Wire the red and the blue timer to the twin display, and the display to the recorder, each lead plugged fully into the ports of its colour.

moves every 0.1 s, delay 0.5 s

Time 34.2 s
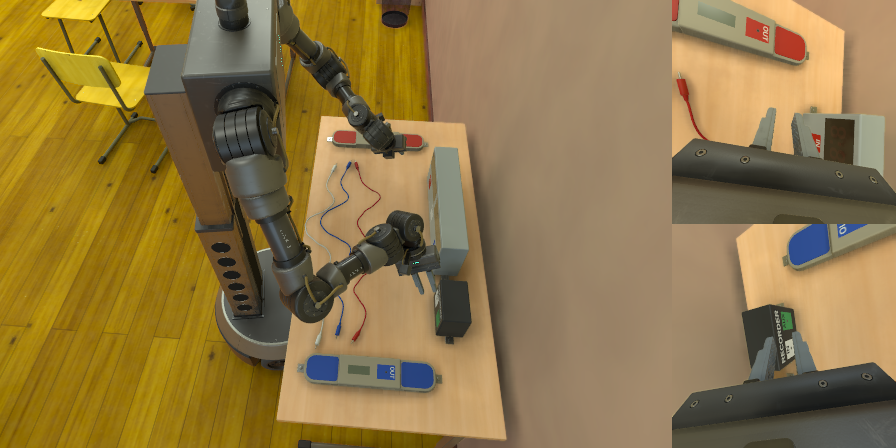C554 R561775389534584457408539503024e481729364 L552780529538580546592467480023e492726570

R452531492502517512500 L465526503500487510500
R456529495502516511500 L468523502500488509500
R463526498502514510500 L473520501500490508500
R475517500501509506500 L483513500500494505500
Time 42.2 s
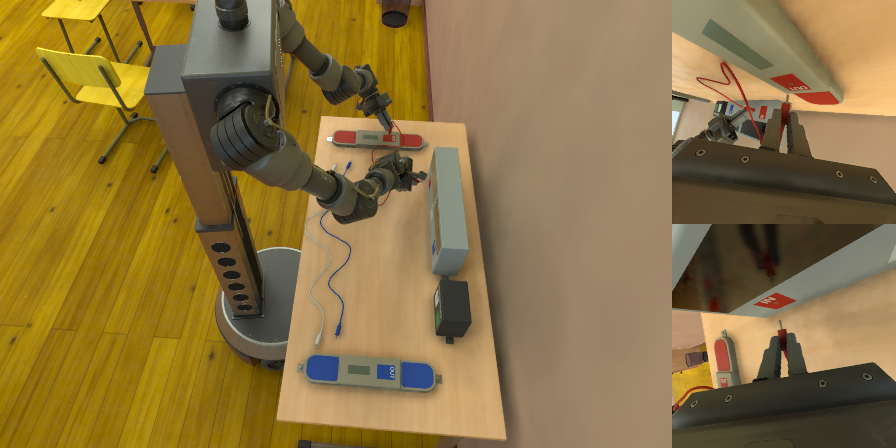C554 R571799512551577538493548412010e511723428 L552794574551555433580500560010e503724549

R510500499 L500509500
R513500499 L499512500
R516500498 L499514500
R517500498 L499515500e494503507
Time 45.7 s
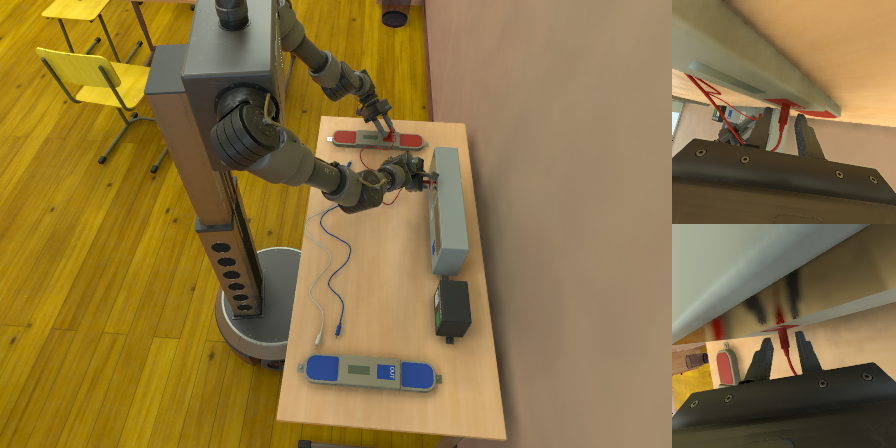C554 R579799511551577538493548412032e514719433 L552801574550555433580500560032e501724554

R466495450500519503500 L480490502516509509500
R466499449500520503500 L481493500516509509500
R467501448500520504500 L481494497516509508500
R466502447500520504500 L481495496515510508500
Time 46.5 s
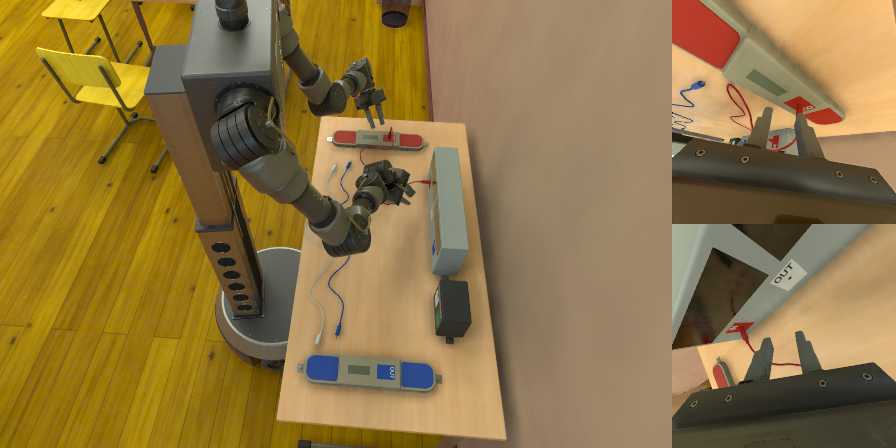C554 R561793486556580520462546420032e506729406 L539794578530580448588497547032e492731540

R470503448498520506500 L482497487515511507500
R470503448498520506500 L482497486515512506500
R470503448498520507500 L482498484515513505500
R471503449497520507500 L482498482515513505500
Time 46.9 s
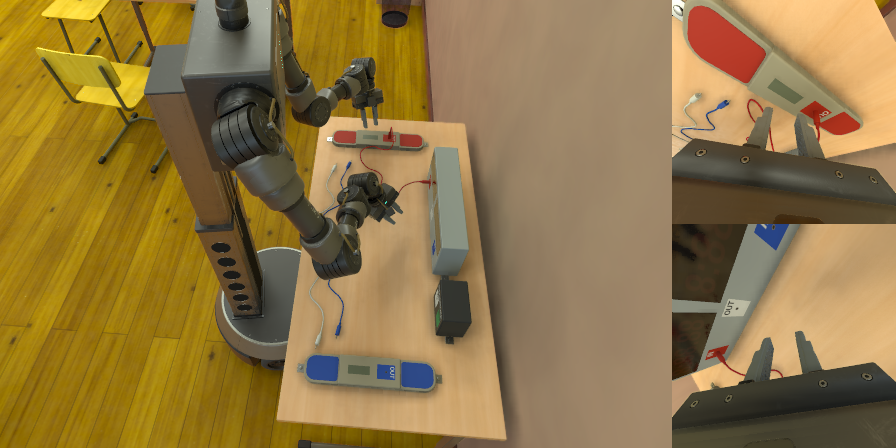C554 R548794466554584505439544434032e500731392 L532792576514592463594499534032e479737535

R472503451496519507500 L483499479515512504500e460503526
R472503452496519507500 L483500478515513503500
R473503453495519507500 L484502476514513502500
R473502453495519508500e480498482 L485502474514514501500
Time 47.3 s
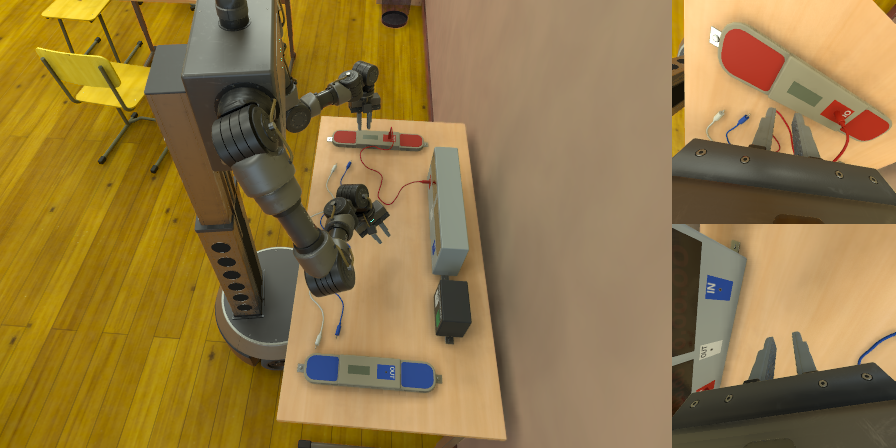C554 R536795446547588490421537452024e496730380 L525790571501598482598502519024e463742536

R474502454494518508500e481498485 L486503471514514500500
R475502455494518508500 L487505470515513499500
R475503455492518508500 L488507469514513498500
R476504456492517509500 L489509469514513496500
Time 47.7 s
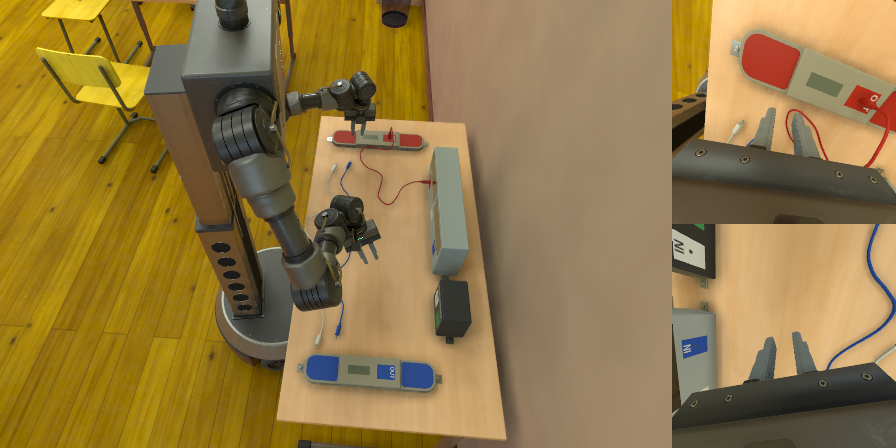C554 R527796429536591477409529470024e488729370 L519790564495600501600505505024e447743546

R476505457491516509500 L491512468513513494500
R477507458491516510500 L493516469513513493500
R480510462492514509500 L496520475511511492500
R484514470494511507500 L499522483508508493500
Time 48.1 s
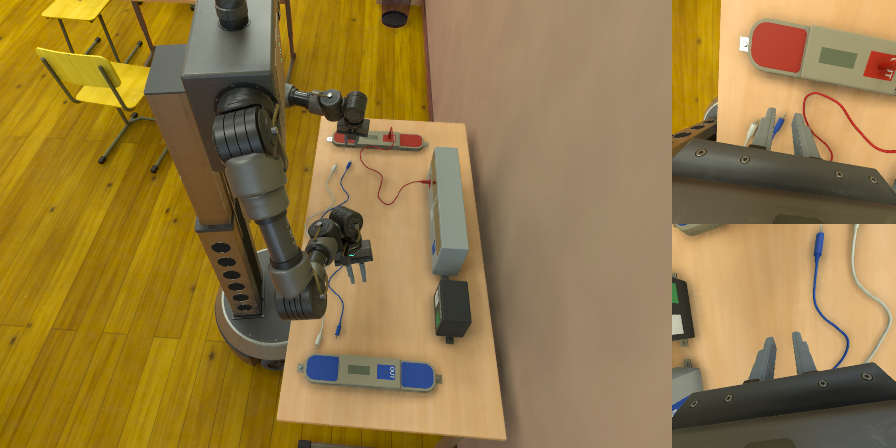C554 R515797408517591462401516496024e480728363 L513792551497597525599507485024e441740563

R490513480496506504500 L501519491505505495500
R495509491497503502500 L502511497
L502505500
R500501500
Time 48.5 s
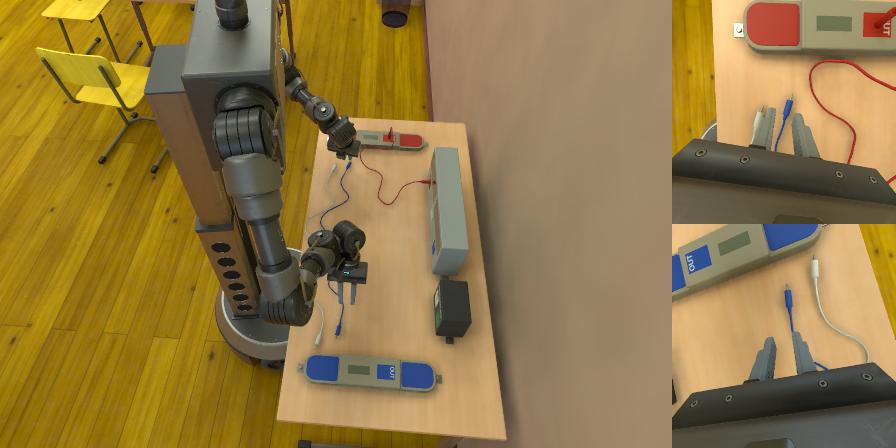C554 R507799393498588452401506514024e472728360 L509796540509591540596504471024e453735576

hold
hold
hold
R500501498 L501501502
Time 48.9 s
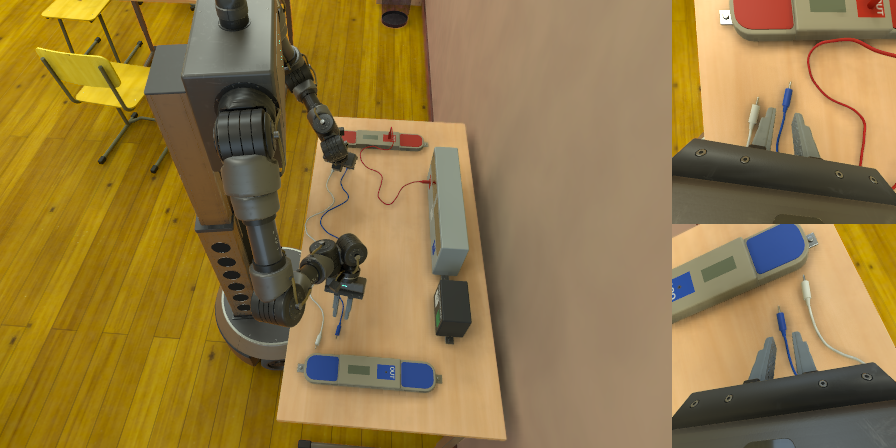C554 R503803385487584447403500524024e467730361 L508803535518587547593500463024e465733576

R499505491 L504505509
R497510483 L508510516
R495513481 L508514517500501500500
R496514485 L506514513
R497511491 L504511508
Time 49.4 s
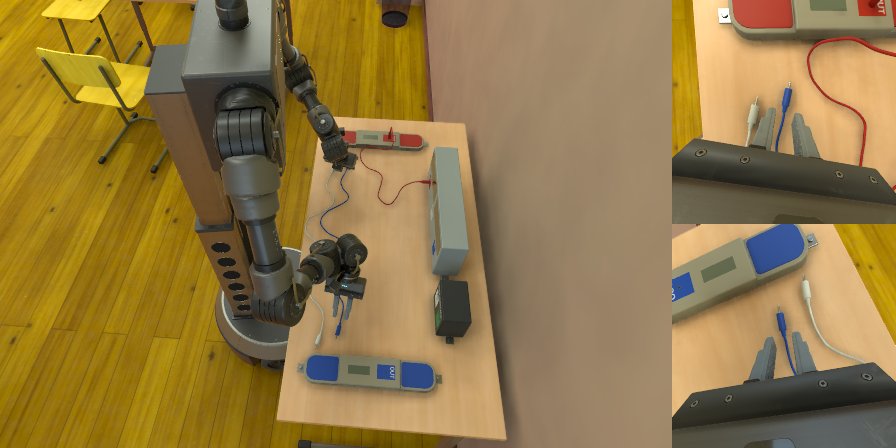C554 R503804384487584447403500524024e467730361 L508803535518587546593500463024e465734576

R499506496 L502506504
R500502498
L500501501
hold
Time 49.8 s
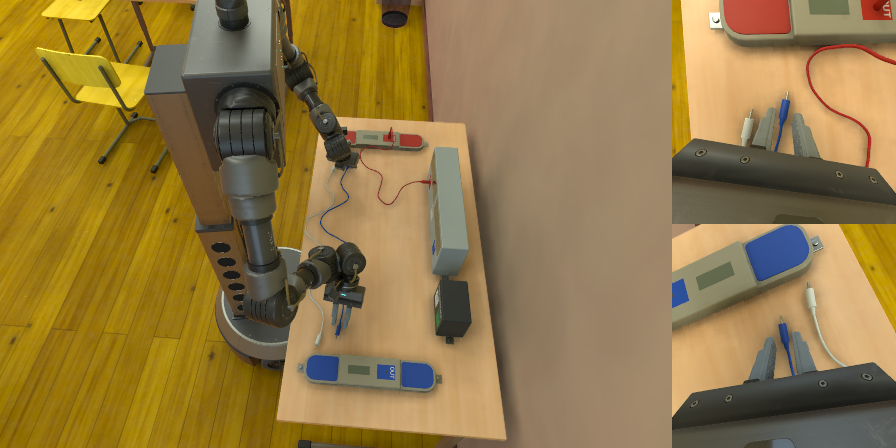C554 R501807379486584447403500524024e462730361 L511808540518587546593500463024e465733578

R500500500500500500476 L500500500500500500476
hold
hold
hold
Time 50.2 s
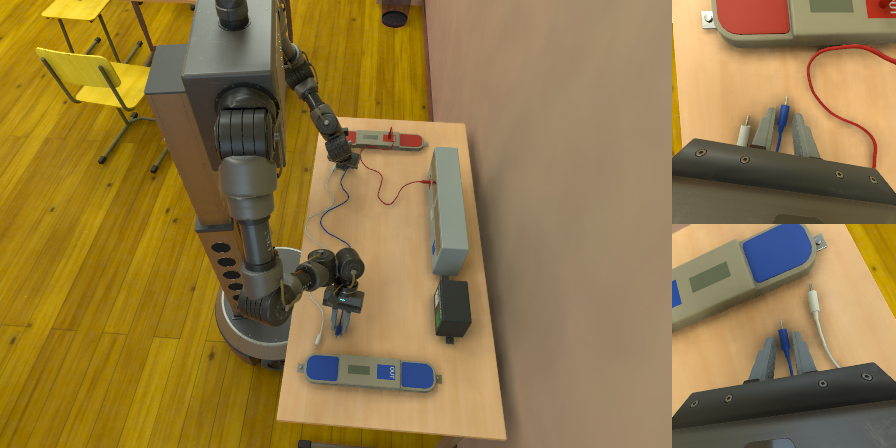C554 R501810377487584447403500524024e460731362 L511810542519587546593500462024e465732579

hold
hold
R500495500501500499500 L500497500
R501488500 L500491500
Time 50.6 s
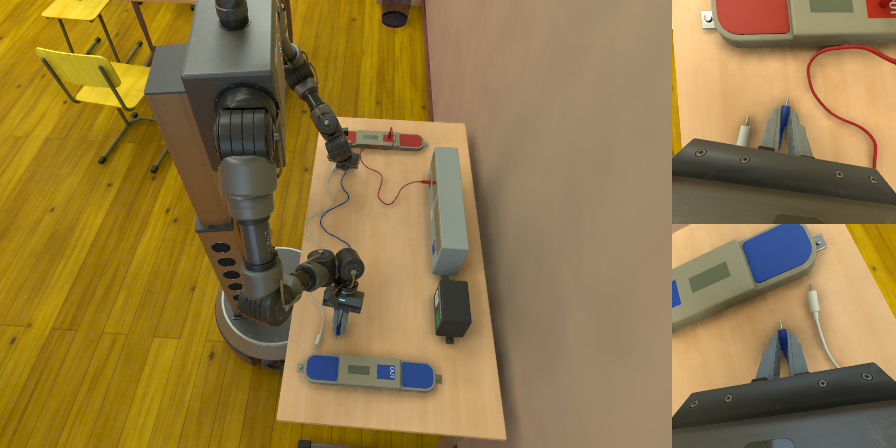C554 R501810377487584447403500524011e460731362 L512810542519587546593500462011e465732579

R503474500502501496500e511485477 L500479499499502500500
R505460500502501492500e517476466 L501468496498503499500
R509452499504502487500e518468459 L504459492497505498500
R513453498505502483500 L506455487497507498500
R515459497506503481500 L508455480496510497500
R516467496506503480500 L510459474495512495500
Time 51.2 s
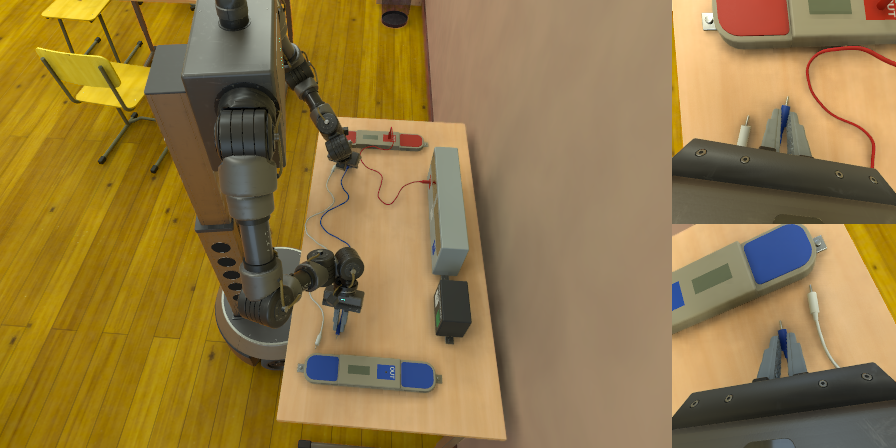C554 R501808377487584448403501524010e460730361 L512809542519587546593500462010e465732579

R517474496507503480500 L513464469495514494500
R517478495507503480500 L515470465495515494500e519498495
R518481494508503481500 L517476461495515494500e522499491
R517484493509503482500 L516483462495515494500e522499490
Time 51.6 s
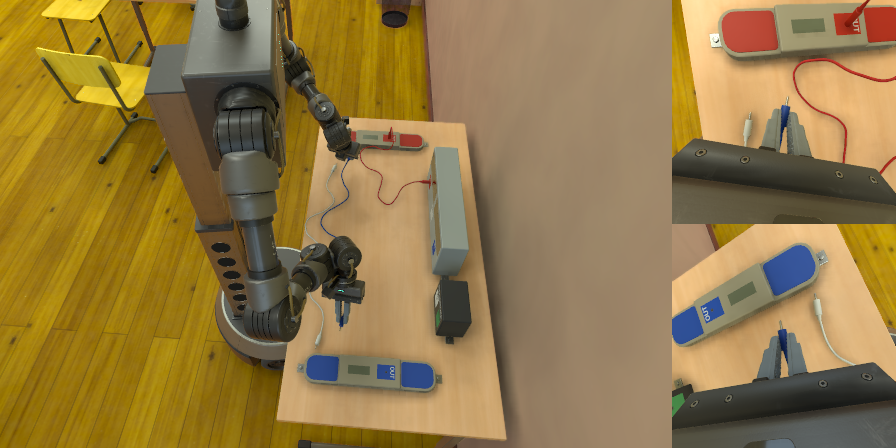C554 R505791377500588452405515526010e466719346 L513794539523588541590497456010e462731582

R512490495508502487500 L512490471496511496500e515500492
R506494497505501492500 L507495482497507498500
R502497499503501496500 L504497490498504499500
R504497500502500496500e513487495 L503498492499503499500
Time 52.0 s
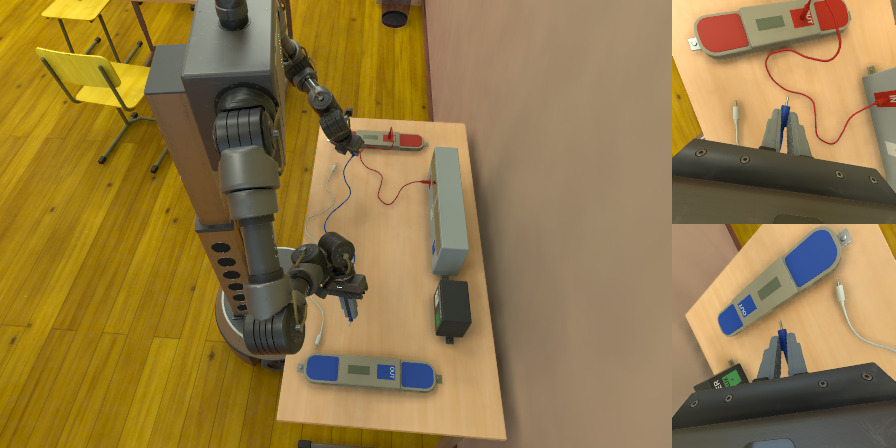C554 R511780375522588459413537532010e470706335 L517780528536588530580488442010e466731582

R503498502503500497500e520484496 L504498491499503499500
R505497499503500496500e526480496 L504499491499503499500
R501500502504501497500e529485501 L504498491499503499500
R499501505504501498500e537492509 L504498491499503499500
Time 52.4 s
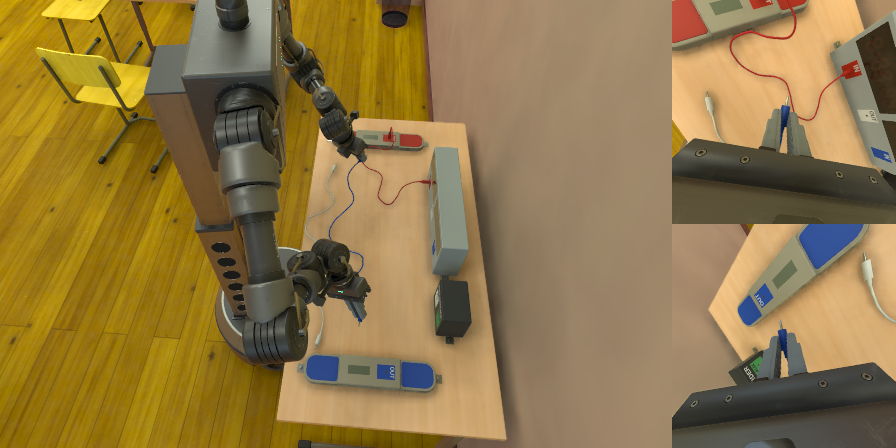C554 R516776373537587467422549539010e472696328 L522775516545587520570480431010e473730578

R501498500502501497500e544494513 L504498491499504499500
R506494490503501494500e528491508 L507499483498507498500
R512492485507502489500e500489496 L513498469497511496500
R514494485512503486500e476485484 L518498457496514495500
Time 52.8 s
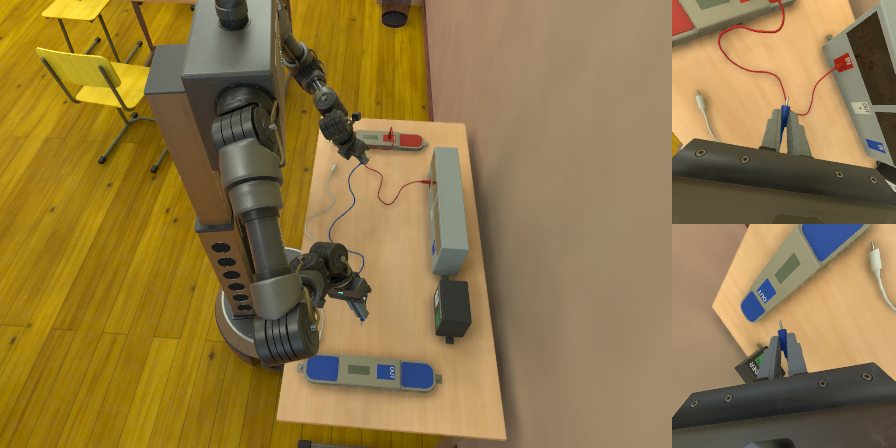C554 R518775373542586470425551541010e478690326 L524774513547587516566478428010e474730577

R514495486515503485500e468483481 L519499452496516495500
R513497486516503486500e471482483 L520502452496516496500
R513497486517502487500 L521504453495516496500
R513499486518502489500 L522507453495516497500
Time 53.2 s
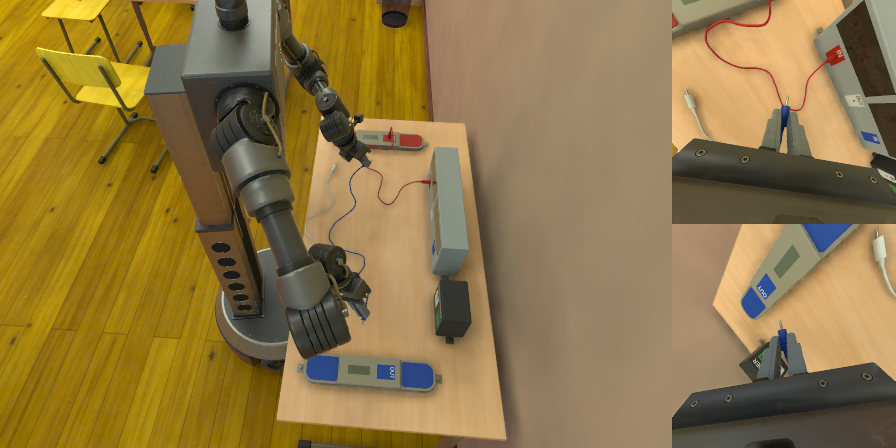C554 R519774372546585473428553545010e492686330 L526773508549586512561476425010e477730575

R512500485519501490500e483484491 L522509453496516498500
R510503484519501492500 L521511454496516498500
R508504482520500493500 L520512454496515498500
R508506481520500495500 L522514456495515498500
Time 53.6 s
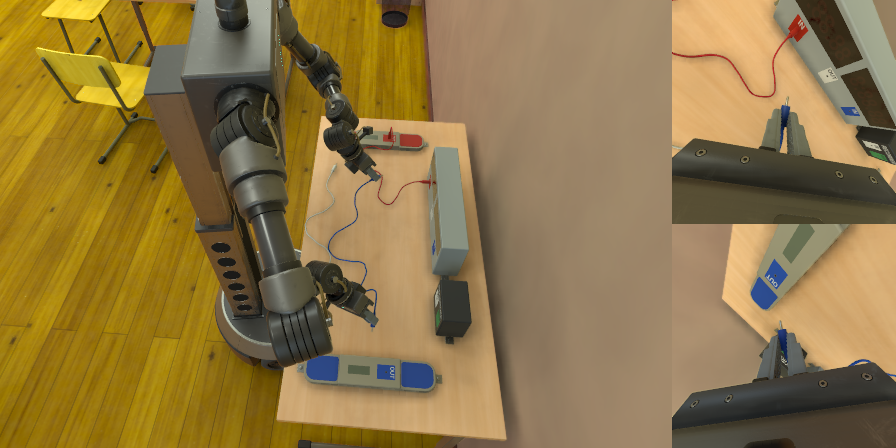C554 R524772367561578485441556558010e483680323 L533773491556583498544468416010e491727568

R507508481521500496500 L522517457495514500500
R506511481521499498500 L523519460495513500500
R506514481521499499500 L523522462496513500500
R505521480521498500500 L523526466496512500500
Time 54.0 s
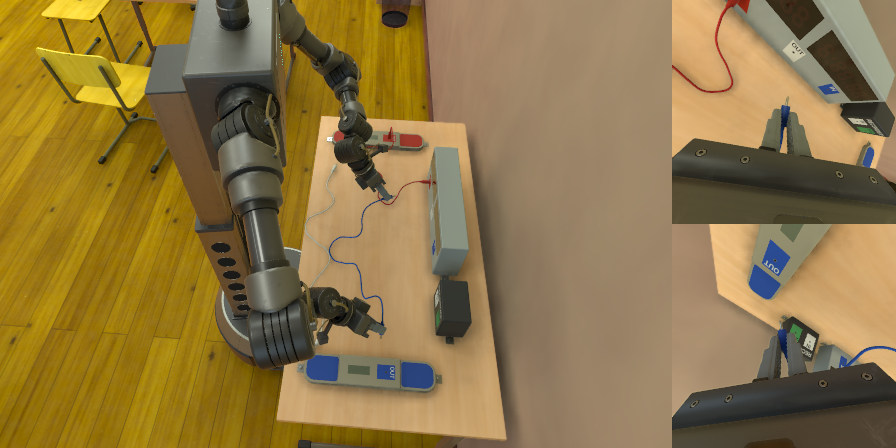C554 R529772361571571502450548572010e476674320 L542777473557580481524462410010e506719558

R503528480520498501500 L523530471496510501500
R501532483517498502500 L520529479497507501500
R500532489511498502500 L516524488
R500525495506499501500 L509517495
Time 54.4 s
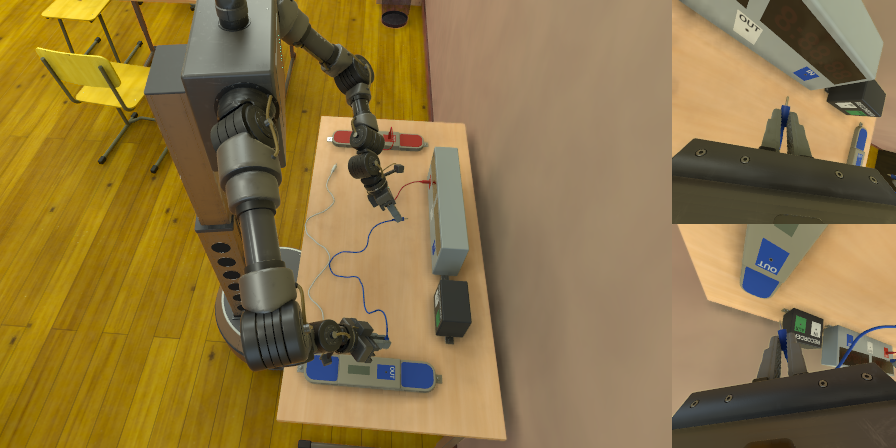C554 R532775354575563521452529583010e475673319 L551783456553578466506457410010e514714547

R499516498502500501500 L504510499500501500500
L501504500
L501501501500500500500
hold
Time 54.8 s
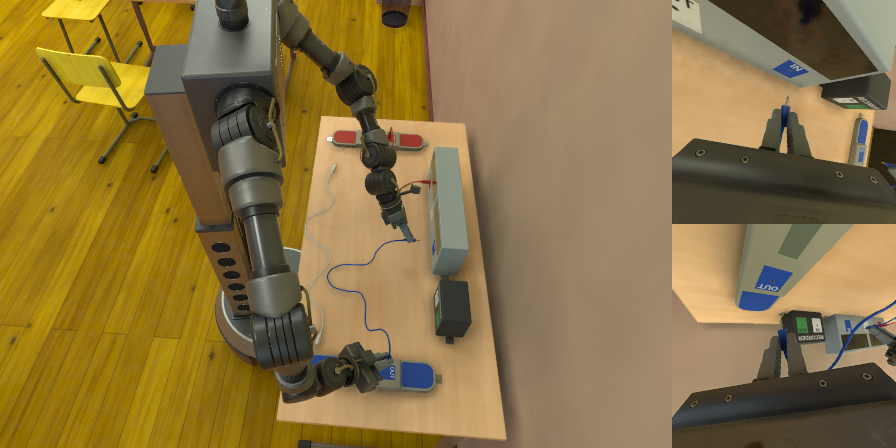C554 R534785346573556540449505586010e476685323 L560794444547577456494453412010e515714533

R500500500
hold
hold
hold
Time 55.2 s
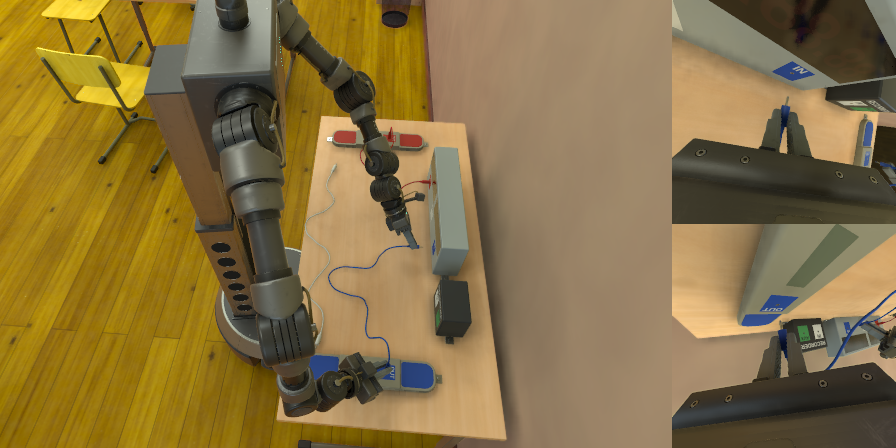C554 R534792344572555543448500586010e476694328 L562799443546576455493453412010e513715528

R500504501 L506500500
R500509501 L513500499
R500512500 L517500498
R500511499 L517500498
R500509500 L514500500
R500507500 L510499500
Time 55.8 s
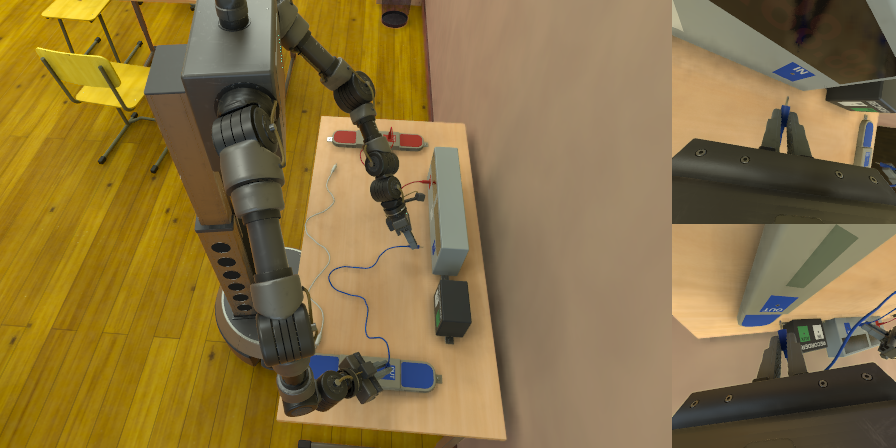C554 R534792344572555543448500586010e476694328 L562799443546576455493453412010e513715528

R500506501 L508500500
R500507500 L508500499
R500509500 L509500499
R500512500 L513499499
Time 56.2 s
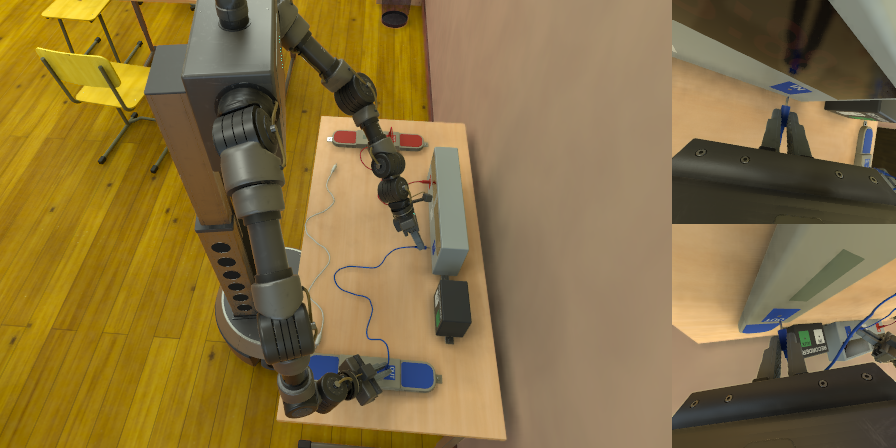C554 R534797344572555543448500586010e476698330 L569799442546576455493453412010e514713524

R500515500 L518500499
R500516499 L520500499
R499515499 L519499499
hold
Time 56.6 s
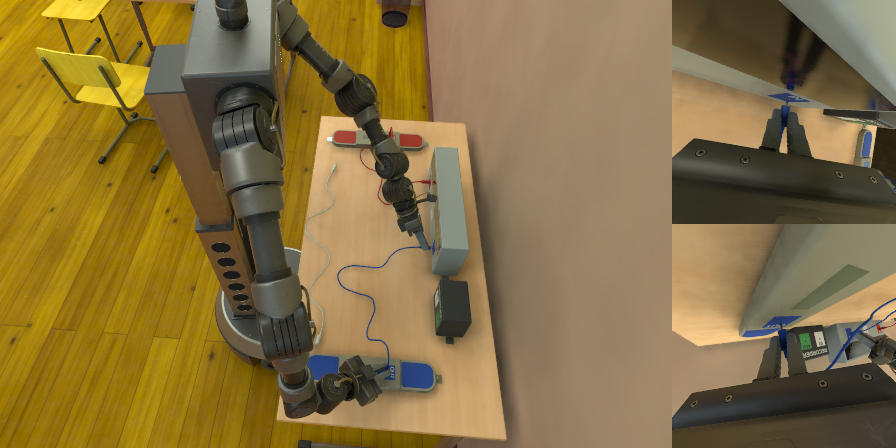C554 R534799345572554543448500586010e475702333 L571799442546577455493453412010e514712521

hold
hold
R500513500499500504500
R500515500 L519500499
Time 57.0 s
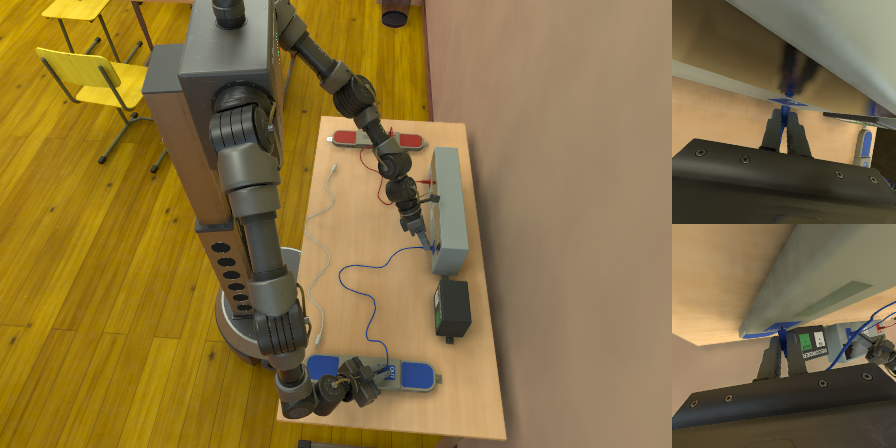C554 R533800345573552544448501586010e473707336 L573799442543578454493452412010e514711517

R500518500 L521499499
R500519499 L523499499
hold
hold
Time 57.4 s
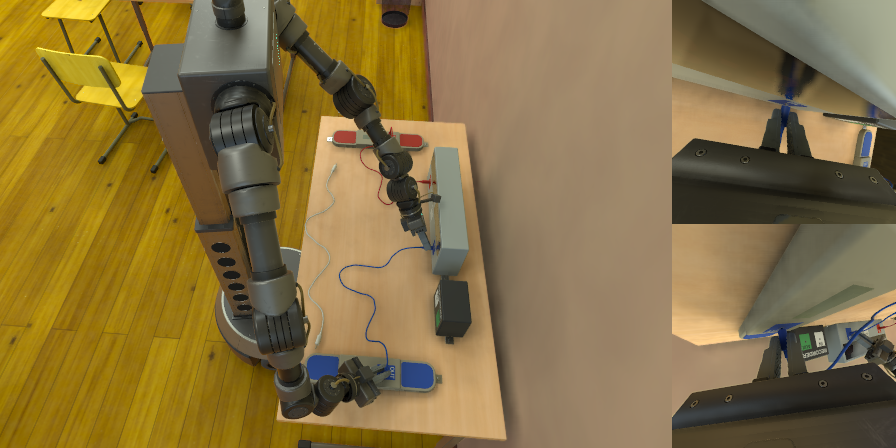C554 R533801345574552544448501586010e472709337 L573799442543578454493452412010e514711516

hold
hold
R500508500e509490494 L510500499
R500500500 L500500500
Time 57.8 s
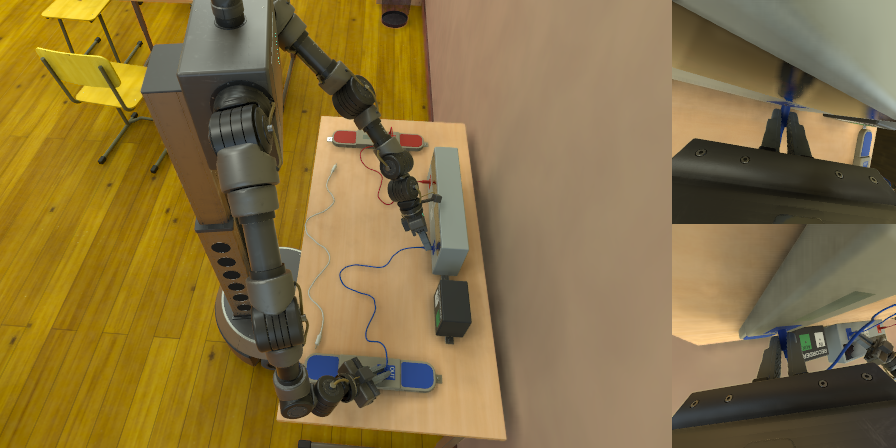C554 R533801345574551543449502586010e472711339 L573799442542578454492452412010e514710515

R500498499 L497500501
hold
hold
hold
R499499500500500500500 L498499500
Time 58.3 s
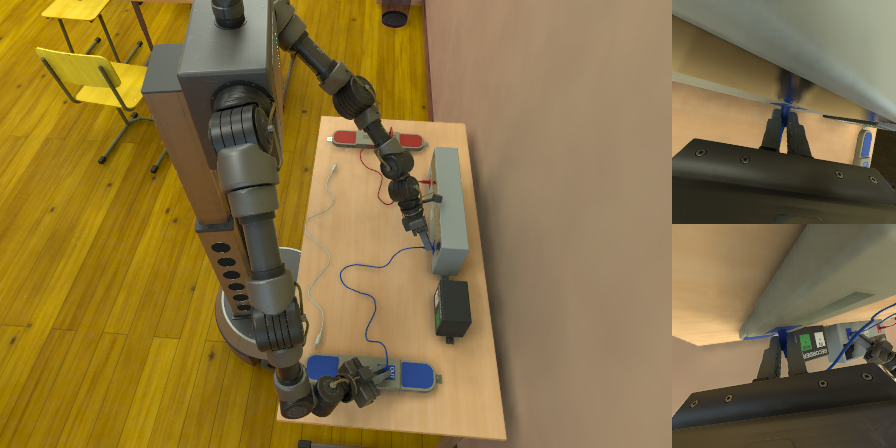C554 R533801345574551543449502586010e472710338 L574799442543578454493453412010e514710515

hold
R498499500500500500500
hold
R499499500500500500500 L499499500
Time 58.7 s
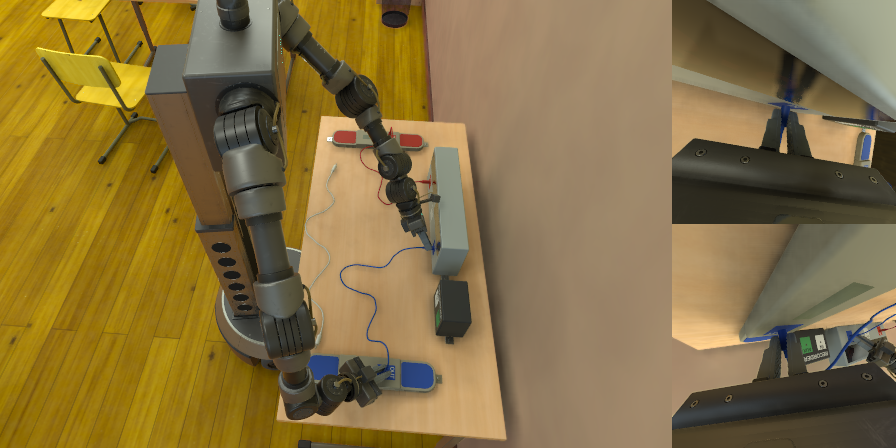C554 R534801345572555543448500586010e475705335 L574799442546576455493452412010e514712519

hold
hold
hold
R500499500 L500499500
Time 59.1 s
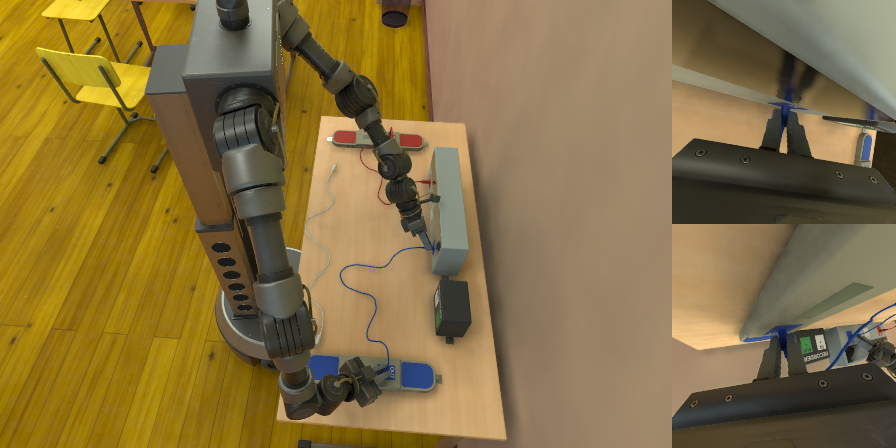C554 R534801345572555543448500586010e475705335 L574799442546577455493453412010e514711519

hold
hold
hold
R499499500500500500512 L500500500500500500512
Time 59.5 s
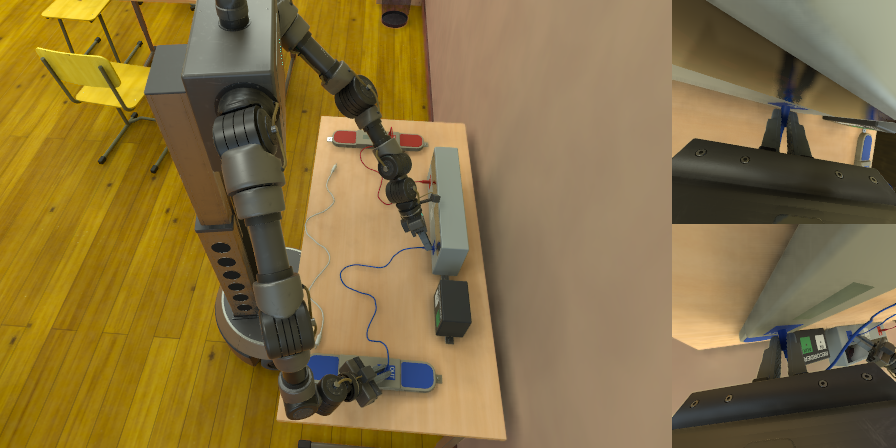C554 R534801345572555543448500586010e475705335 L574799442546577455493453412010e514711519

hold
hold
hold
R499500500500500500510 L499500501500500500510
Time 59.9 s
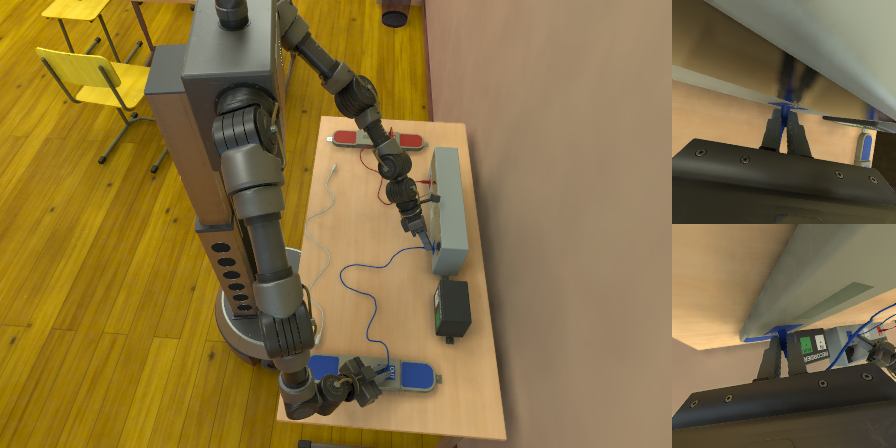C554 R534801345571555543448500586010e475705335 L574799442546577455493453412010e514711518

R497498499499500500500 L497498503
R493495497498500501500 L493495506500499500500
R485491496495499504500 L486491514501496501500
R476489496491497508500 L478487524501492502500
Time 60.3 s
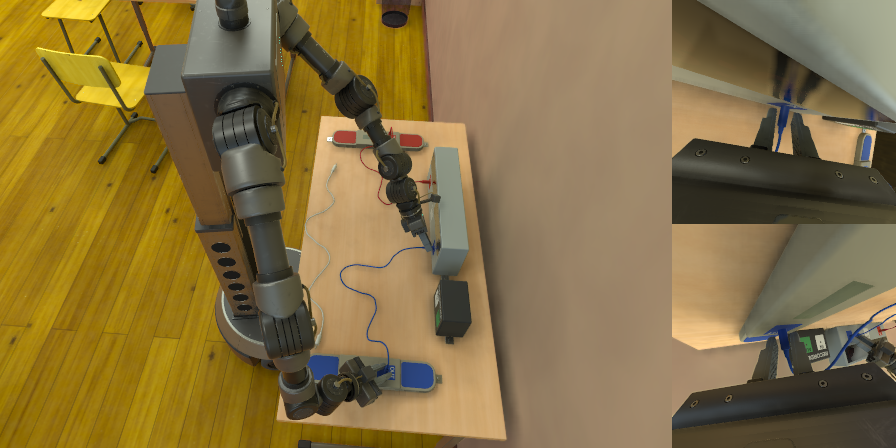C554 R534801345571555543448500586022e475705335 L574799441546577455493453412022e514711518

R472490499488496511500 L471487533502488502500
R472493504486496513500 L466490538502486503500
R475496509486495514500 L463494541502485503500
R476497510486494514500 L463497542502484503500
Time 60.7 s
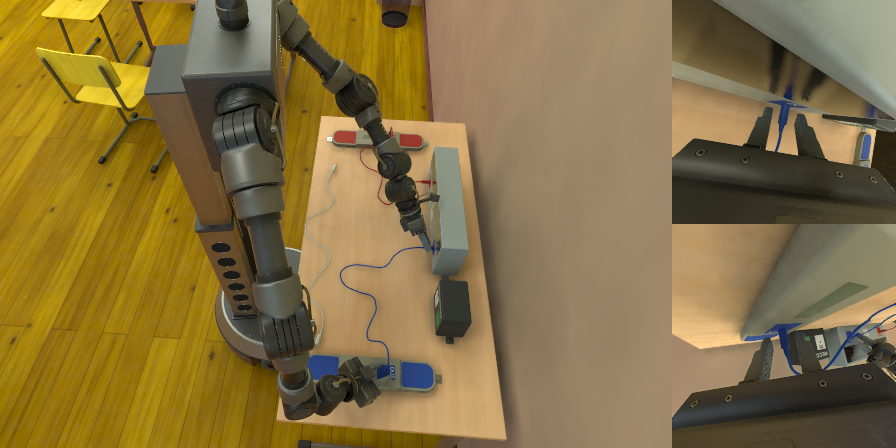C554 R532801344571556543448501586032e475703333 L573798442546577455494453412032e515711521

R478498512486494514500 L463499542503483504500
R479499513486494514500e496478492 L463501541503483504500
R480499515486494514500e496483494 L462502542503482504500
R481499515486493513492e499490497 L462502543503482505492
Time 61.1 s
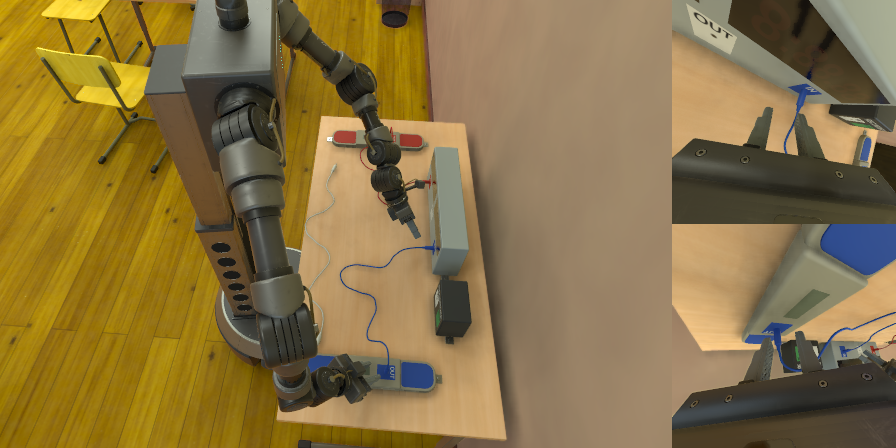C554 R523797343562570536445506583032e477686325 L562794453550579464507455411032e514714538

R482499517486492513500 L462502543504482505500
R482500517486492513500 L462503543504483505500
R483500518486492513500 L463503543505483505500
R483500518486492513500 L463503543505483506500
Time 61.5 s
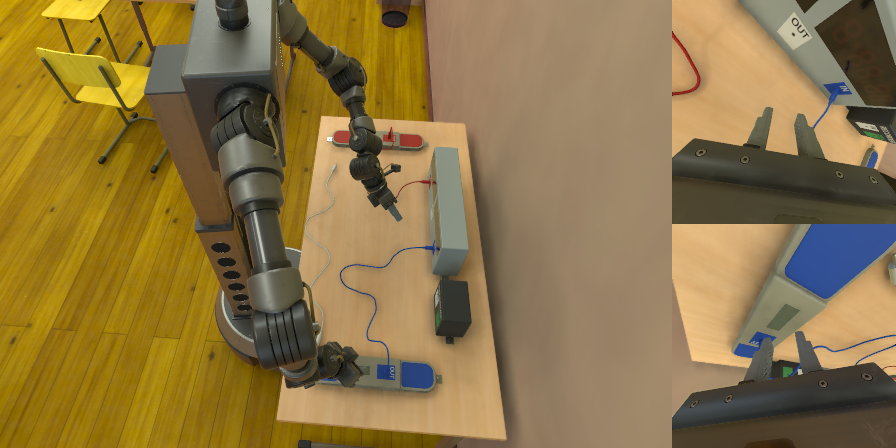C554 R515796347547584526438510578032e478675320 L550792468552582476526458413032e507719553

R483499520486492513500 L463503543505482506500
R483499521486492513500 L463504542505483506500
R483500521487491513500 L464504541506483506500
R484501522487491513500 L464504541507484507500
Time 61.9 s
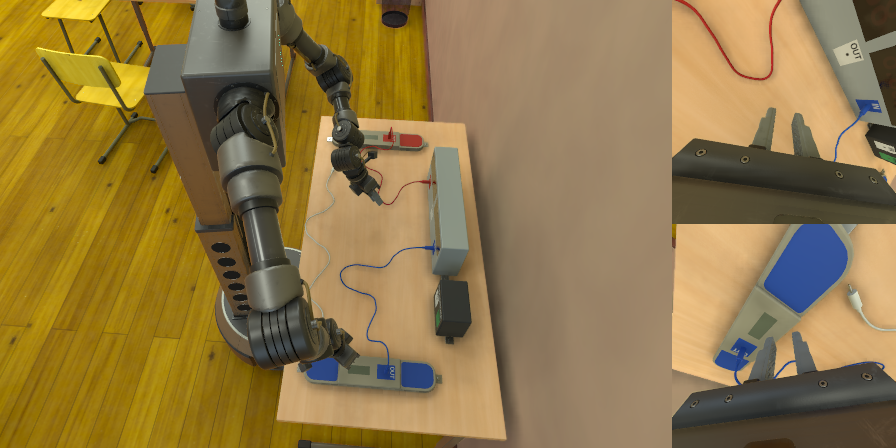C554 R507796354527596511428513568024e479672320 L533793486550586494551465421024e496725563

R484502522487490513500 L466505541507484507500
R485503523486490512500e552534547 L467506540507484507500
R485506523486490512500e552538557 L468509540508484508500
R486509522486490512500 L469512538508485508500
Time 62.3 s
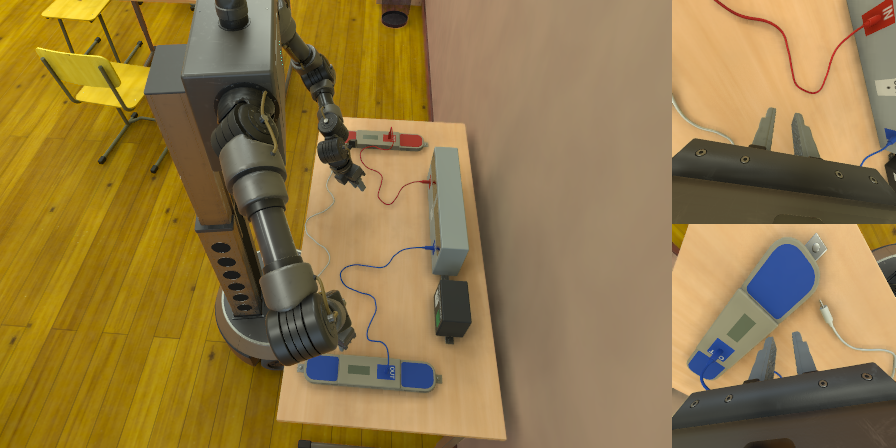C554 R500796361511599494419512557024e487676323 L518794503542590510570474434024e482730572

R488515518489492510500 L477515531507489507500
R490519512491494507500 L486516521505493504500
R493517505 L494513510
R496510501498499502500 L497508504501499501500
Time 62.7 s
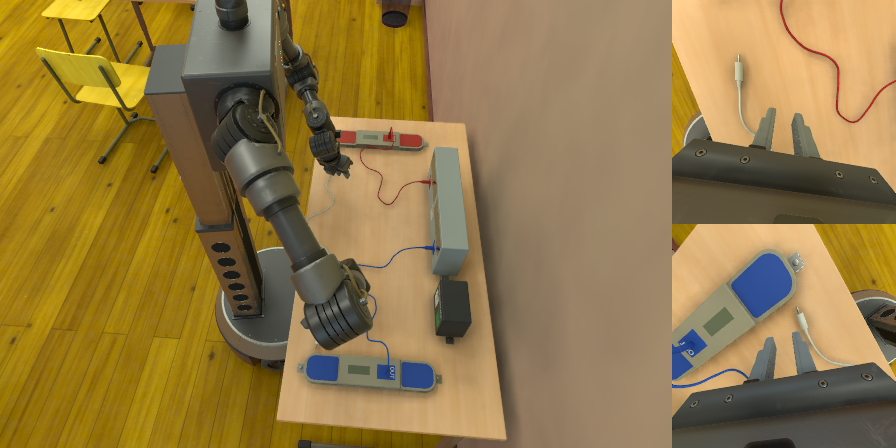C554 R493796370496597478410507543024e503687336 L505796519530592526585487449024e466732578

R499504499
hold
hold
hold
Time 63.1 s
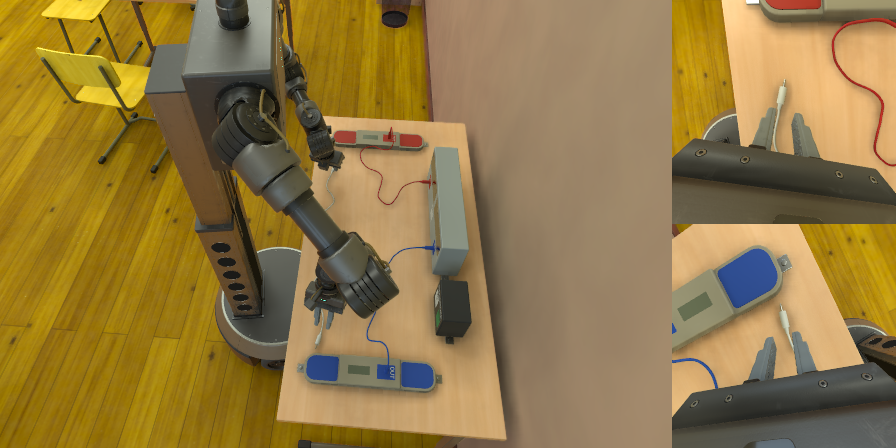C554 R490800376489593464405501532024e515700356 L496800530517591537592499462024e457733579

R497506491 L504506507
R495511482500499500500 L507512513
R494515479 L507515515
R496515485 L504514511
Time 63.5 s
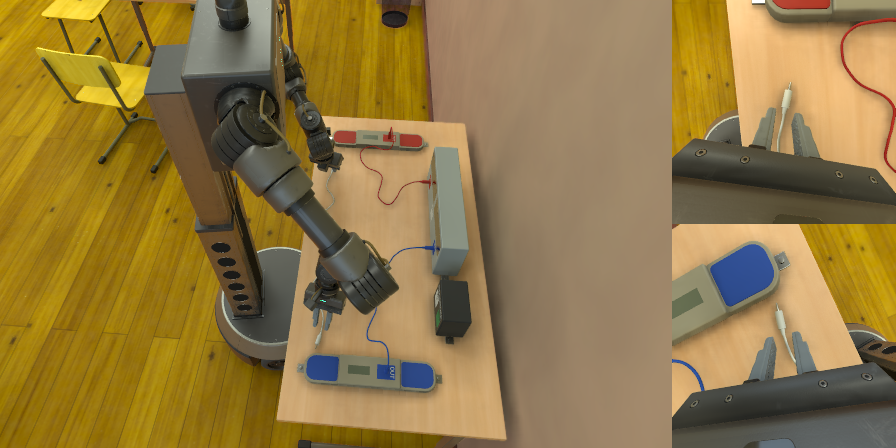C554 R488803377487591461405500530024e516702359 L495803532515591539593500463024e456734579

R497512492 L502511507
R498507496 L502507504
hold
hold
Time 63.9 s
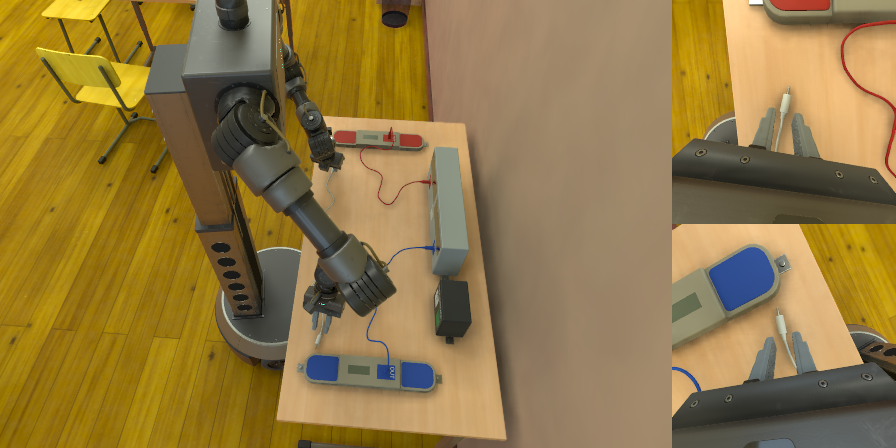C554 R488806374487591461405500530024e514702356 L496806535515591539593500464024e456733580

hold
R500500500500500500476 L499500499500501499476
hold
L500500500500500500500
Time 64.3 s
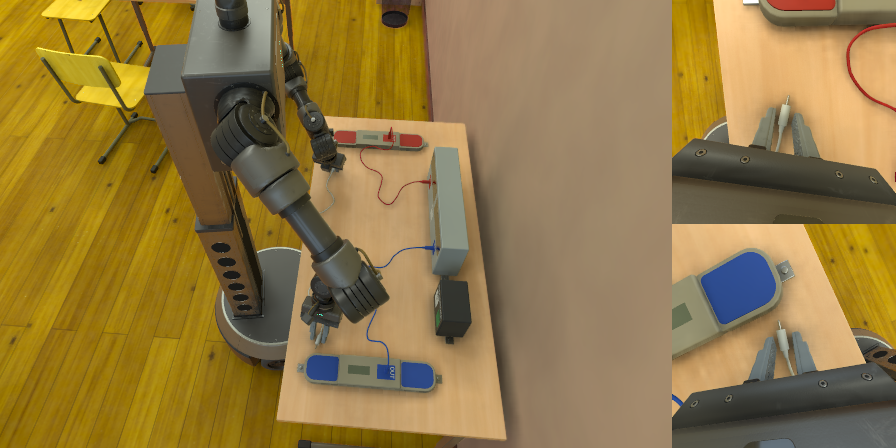C554 R486810370487591461405500530024e511703354 L497810538515591539593500463024e456733581

hold
hold
hold
hold
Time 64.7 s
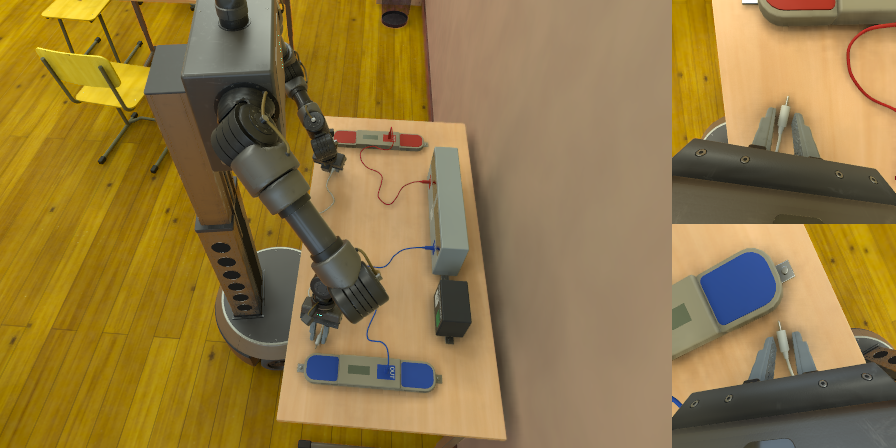C554 R486810369487591461405500530024e511703354 L497810538515591539593500463024e457732581

hold
R501496500500499500500 L500497500
R501490500501498500500 L501492500500501500500
R505477502502493500500 L502482498499503500500
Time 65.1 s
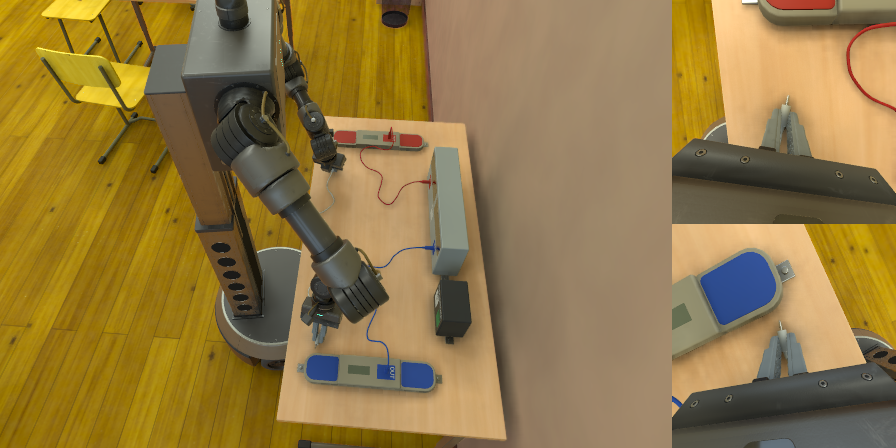C554 R486810370487591461405500530010e511703354 L497810538515591539593500463010e457732581

R509467504504488501500e510478491 L505474495498506500500
R514466507505484502500 L510469489497510500500
R518471508505482502500 L516469485498513500500
R521479509505481502500 L520473480497514500500
R523483509505480502500 L522478477497515499500
R523487509505480501500 L523484476497515499500
